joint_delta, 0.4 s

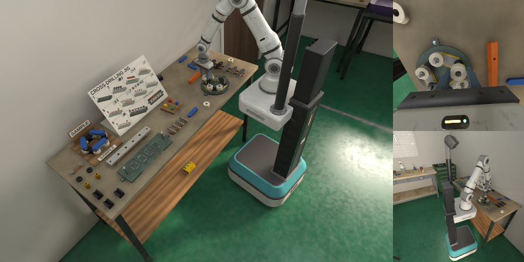R joints -21 28 123 0 28 -70, 467 154 76, 1 0 -100, 100 2 1, 38. Torso joints 540. Base. Camera -546 1135 1136, 51 -43 -75, -71 -70 -8

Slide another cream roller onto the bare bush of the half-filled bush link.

R500534502500463500490 B500500500
